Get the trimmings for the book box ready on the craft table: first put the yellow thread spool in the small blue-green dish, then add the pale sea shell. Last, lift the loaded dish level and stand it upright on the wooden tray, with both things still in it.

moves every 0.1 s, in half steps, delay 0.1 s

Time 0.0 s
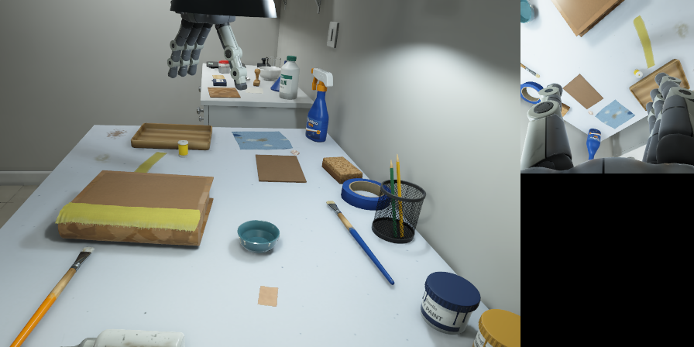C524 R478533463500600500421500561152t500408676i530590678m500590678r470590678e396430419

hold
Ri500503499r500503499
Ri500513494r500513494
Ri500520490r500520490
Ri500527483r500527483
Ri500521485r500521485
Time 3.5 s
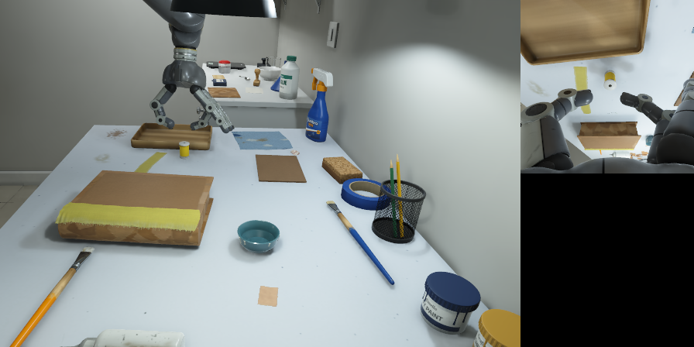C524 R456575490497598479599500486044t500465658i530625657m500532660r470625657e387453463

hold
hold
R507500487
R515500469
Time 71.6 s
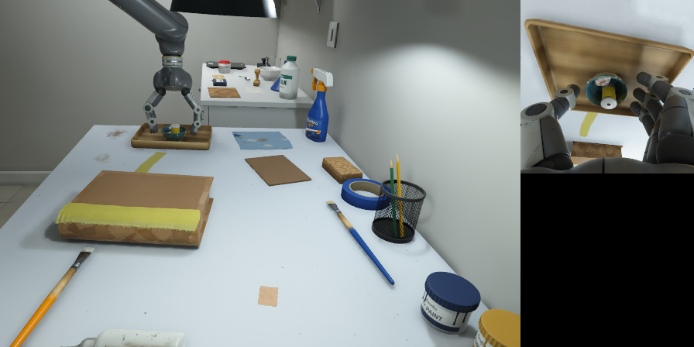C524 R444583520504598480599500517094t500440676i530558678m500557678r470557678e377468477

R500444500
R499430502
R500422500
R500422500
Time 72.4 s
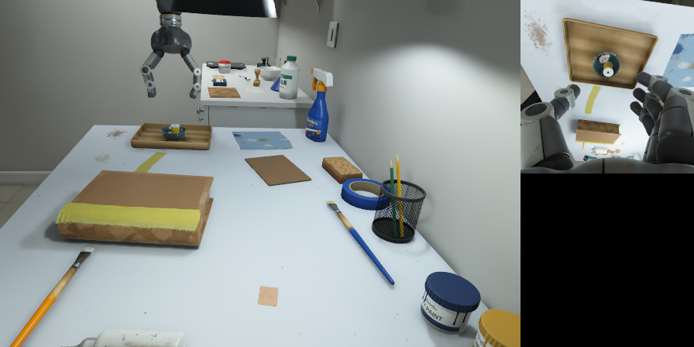C524 R444554520504598480599500517094t500440676i530558678m500558678r470557678e373454469

R500484500
hold
hold
hold
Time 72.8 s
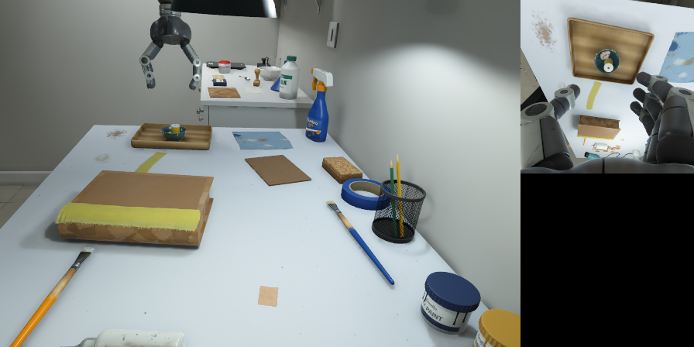C524 R444550520504598480599500517094t500440676i530558678m500558678r470557678e373454469

hold
hold
hold
hold
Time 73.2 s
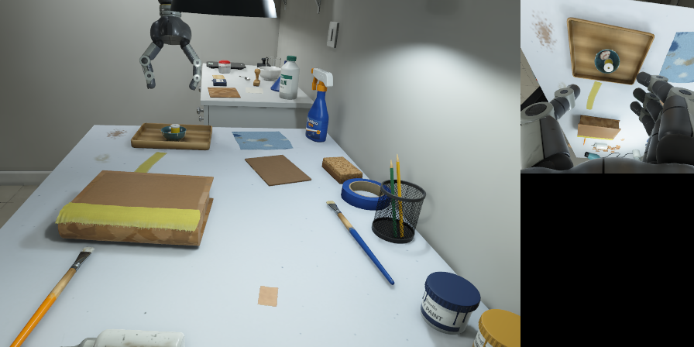C524 R444550520503598480599500517094t500440676i530558678m500558678r470557678e374454469

hold
hold
hold
hold
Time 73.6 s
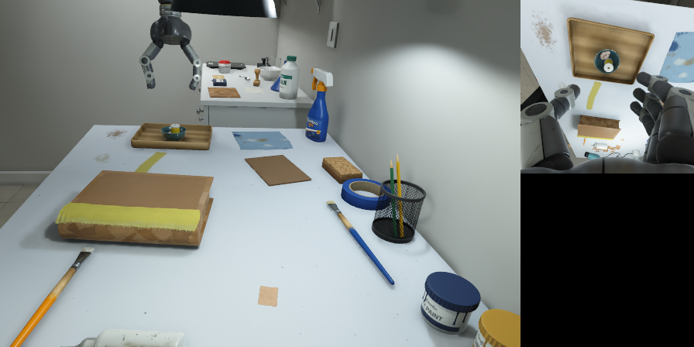C524 R444550520503598480599500517094t500440676i530558678m500558678r470557678e374454469

done
